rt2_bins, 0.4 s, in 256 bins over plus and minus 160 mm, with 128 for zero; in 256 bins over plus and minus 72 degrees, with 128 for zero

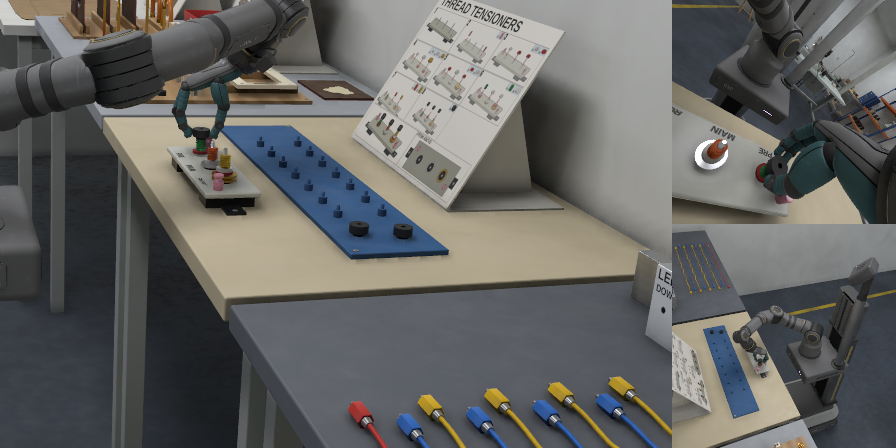R 425 72 65, -1 1 -100, -93 37 1, 24, tips 12 20 104, 20 57 105, 6 57 105. Base. Camera 35 -1536 470, 34 89 -31, 94 -33 8

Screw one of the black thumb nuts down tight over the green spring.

0 127 128 127 128 128 124 238 129 133 126 127 126 127 127 126 127 128 128 128
